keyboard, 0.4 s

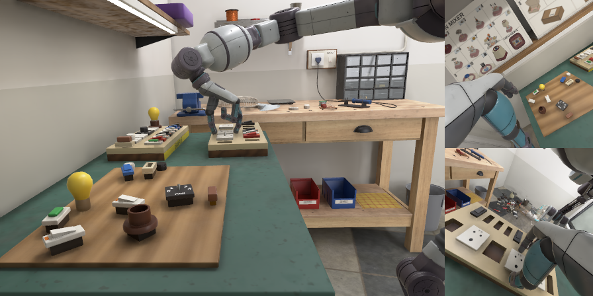R 3 198 1058, 0 100 2, 100 0 -2, 35, tips 21 19 153, 22 94 154, 9 55 79. L 4 -151 419, 0 100 0, 100 0 -7, 119, tips 22 14 152, 30 -130 154, 6 -130 154. Base. Camera 261, -1 24 97, 100 4 0

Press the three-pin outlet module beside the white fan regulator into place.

R> a10 r19 z12 thumb 0 -4 0 index 0 7 0 middle 0 -1 13
